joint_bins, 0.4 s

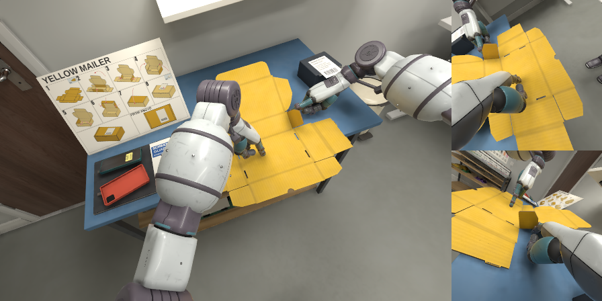R joints 64 26 -31 53 86 -74 -79, 830 -216 769, 4 20 -98, 21 96 20, 0, tips 36 102 107, 32 156 135, 8 54 93. L joints 66 24 -46 83 54 -94 -42, 728 130 827, -7 44 -89, -13 88 45, 0, tips 37 -102 108, 32 -163 135, 8 -54 93. Torso joints 498. Base. Camera 377 206 1426, 55 -8 -83, -33 -94 -12

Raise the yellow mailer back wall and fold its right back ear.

122 127 134 129 148 122 113 0 128 128 128 128 128 128 128 128 128 128 128 128 128 128 128 127 0 128 128 128 128 128 128 128 128 128 128 128 128 128
